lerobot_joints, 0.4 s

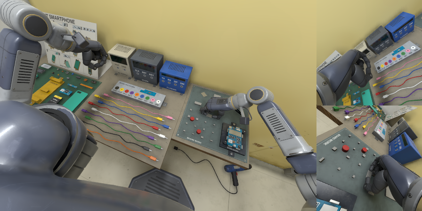R joints 39 56 -75 77 86 -74 -60, 494 -92 -4, 0 2 -100, 3 100 2, 12, tips 17 27 107, 18 64 108, 7 44 74, -10 40 66, -22 39 60. L joints 88 73 -49 113 77 -98 13, 390 394 236, 0 0 -100, -100 0 0, 0, tips 16 -42 104, 21 -52 106, 6 -45 61, -10 -43 55, -22 -42 50. Torso joints 518. Base. Camera 99 28 566, 52 21 -83, 37 -93 0
{"right_j1.pos": 39.3, "right_j2.pos": 56.2, "right_j3.pos": -75.2, "right_j4.pos": 76.9, "right_j5.pos": 86.4, "right_j6.pos": -74.0, "right_j7.pos": -60.4, "right_grip.pos": 13, "right_thumb_x.pos": 17.2, "right_thumb_y.pos": 26.7, "right_thumb_z.pos": 106.5, "right_index_x.pos": 18.0, "right_index_y.pos": 64.0, "right_index_z.pos": 108.1, "right_middle_x.pos": 6.6, "right_middle_y.pos": 43.7, "right_middle_z.pos": 74.0, "right_ring_x.pos": -9.9, "right_ring_y.pos": 40.2, "right_ring_z.pos": 65.8, "right_little_x.pos": -21.5, "right_little_y.pos": 38.7, "right_little_z.pos": 59.8, "left_j1.pos": 87.9, "left_j2.pos": 72.7, "left_j3.pos": -48.9, "left_j4.pos": 113.1, "left_j5.pos": 77.2, "left_j6.pos": -98.0, "left_j7.pos": 12.7, "left_grip.pos": 0, "left_thumb_x.pos": 16.0, "left_thumb_y.pos": -41.7, "left_thumb_z.pos": 103.6, "left_index_x.pos": 20.9, "left_index_y.pos": -51.6, "left_index_z.pos": 105.7, "left_middle_x.pos": 6.5, "left_middle_y.pos": -45.1, "left_middle_z.pos": 61.4, "left_ring_x.pos": -10.0, "left_ring_y.pos": -43.4, "left_ring_z.pos": 54.9, "left_little_x.pos": -22.2, "left_little_y.pos": -42.2, "left_little_z.pos": 49.7, "t1.pos": 518.5, "forward.pos": 0.0, "left.pos": 0.0, "turn_left.pos": 0.0}

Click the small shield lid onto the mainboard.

{"right_j1.pos": 39.7, "right_j2.pos": 57.0, "right_j3.pos": -76.1, "right_j4.pos": 77.3, "right_j5.pos": 87.3, "right_j6.pos": -73.7, "right_j7.pos": -60.1, "right_grip.pos": 0, "right_thumb_x.pos": 17.1, "right_thumb_y.pos": 30.6, "right_thumb_z.pos": 105.2, "right_index_x.pos": 17.8, "right_index_y.pos": 60.0, "right_index_z.pos": 106.7, "right_middle_x.pos": 6.6, "right_middle_y.pos": 43.8, "right_middle_z.pos": 69.3, "right_ring_x.pos": -9.9, "right_ring_y.pos": 40.3, "right_ring_z.pos": 61.1, "right_little_x.pos": -20.5, "right_little_y.pos": 40.3, "right_little_z.pos": 55.1, "left_j1.pos": 88.0, "left_j2.pos": 72.6, "left_j3.pos": -49.0, "left_j4.pos": 113.2, "left_j5.pos": 77.1, "left_j6.pos": -97.9, "left_j7.pos": 12.7, "left_grip.pos": 0, "left_thumb_x.pos": 18.8, "left_thumb_y.pos": -48.1, "left_thumb_z.pos": 99.3, "left_index_x.pos": 21.5, "left_index_y.pos": -45.7, "left_index_z.pos": 101.6, "left_middle_x.pos": 6.5, "left_middle_y.pos": -44.3, "left_middle_z.pos": 67.1, "left_ring_x.pos": -9.9, "left_ring_y.pos": -41.5, "left_ring_z.pos": 58.8, "left_little_x.pos": -21.2, "left_little_y.pos": -40.3, "left_little_z.pos": 53.8, "t1.pos": 519.1, "forward.pos": -0.1, "left.pos": 0.0, "turn_left.pos": 0.0}
